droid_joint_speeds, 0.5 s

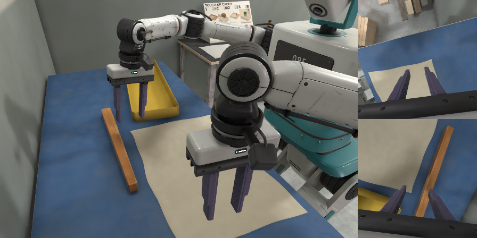R joints 103 22 -95 59 -83 90 -63, 620 -171 95, 12 1 -99, 98 17 12, 66. L joints 107 38 -93 72 -79 102 -61, 546 267 137, -1 0 -100, 100 -10 -1, 44. Torso joints 251. Base. Camera 726 496 507, -32 -78 -54, -93 38 0

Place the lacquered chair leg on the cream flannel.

[-0.12, -0.28, -0.02, -0.64, -0.04, -0.07, -0.11, 0.49, -0.01, -0.01, -0.01, -0.07, -0.01, -0.01, 0.07, 0.66, 0.000, 0.000, 0.000, 0.000]
